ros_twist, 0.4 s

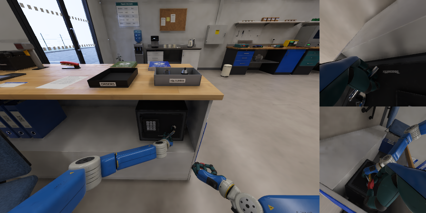R 452 -218 570, 93 -16 -34, 18 98 1, 11, tips 17 27 107, 18 64 108, 6 44 67. L 693 -49 518, 100 5 -5, 0 66 75, 10, tips 15 -35 125, 22 -61 126, 4 -58 125. Base. Head 0 32. Camera 144 -5 1110, 84 0 -53, 0 -100 0

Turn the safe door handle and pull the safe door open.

right_twist: {linear: {x: 0.000, y: 0.000, z: 0.000}, angular: {x: 0.00, y: 0.00, z: 0.00}}
right_gripper: {position: 0.009}
right_thumb: {thumb_x: 0.000, thumb_y: 0.000, thumb_z: 0.000}
right_index: {index_x: 0.000, index_y: 0.000, index_z: 0.000}
right_middle: {middle_x: 0.000, middle_y: 0.000, middle_z: 0.000}
left_twist: {linear: {x: 0.000, y: 0.025, z: 0.043}, angular: {x: 0.68, y: 0.01, z: 0.00}}
left_gripper: {position: 0.000}
left_thumb: {thumb_x: 0.000, thumb_y: 0.000, thumb_z: 0.000}
left_index: {index_x: -0.001, index_y: 0.005, index_z: -0.005}
left_middle: {middle_x: 0.000, middle_y: 0.000, middle_z: 0.000}
cmd_vel: {linear: {x: 0.000, y: 0.000}, angular: {z: 0.000}}
head: {pan: 0.00, tilt: 0.00}
